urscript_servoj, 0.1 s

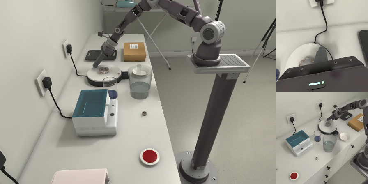R joints 47 70 37 79 -23 9 151, 688 -230 55, 63 14 -77, 19 -98 -2, 0. Camera 487 798 570, -5 -82 -58, -100 6 0
servoj([0.8160, 1.2191, 0.6492, 1.3826, -0.4078, 0.1567, 2.6375])
rq_move(255)

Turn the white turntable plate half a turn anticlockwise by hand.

servoj([0.7136, 1.2186, 0.5930, 1.3550, -0.3665, 0.1299, 2.6796])
